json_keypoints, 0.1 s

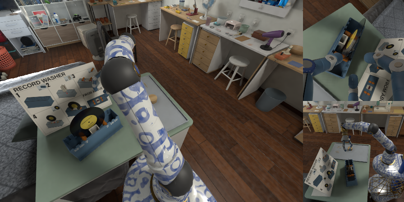R 513 98 273, -21 68 -70, 95 30 0, 43, tips 0 -30 146, 26 15 146, -26 14 147. Base. Camera 9 113 705, 58 -32 -75, -49 -87 0
{"arm": {"points": [538.3, 15.9, 356.8, 482.9, 88.5, 272.8, 543.0, 107.3, 273.0], "thumb": [0.0, -29.6, 146.3], "index": [25.5, 14.6, 146.5], "middle": [-25.8, 14.4, 146.8]}, "base": [0.0, 0.0, 0.000]}

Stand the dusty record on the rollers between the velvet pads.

{"arm": {"points": [539.1, 10.8, 361.4, 483.5, 83.5, 277.6, 544.0, 102.5, 277.8], "thumb": [0.0, -30.3, 146.7], "index": [25.2, 14.4, 146.1], "middle": [-25.4, 14.1, 146.4]}, "base": [0.0, -0.2, 0.000]}
